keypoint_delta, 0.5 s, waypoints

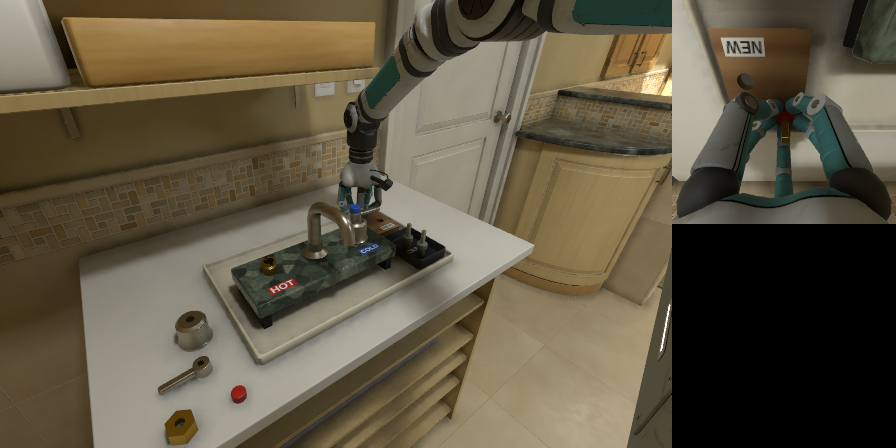R 61 426 785, 0 100 0, -95 0 31, 19, tips 0 -16 145, 16 -6 146, 11 15 146, -11 14 146, -15 -5 146. Base. Camera 469, 0 51 86, 100 0 0

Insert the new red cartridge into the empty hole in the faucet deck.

R500485500486500506515500496t500516490i475509482m484478483r516480483l525509483
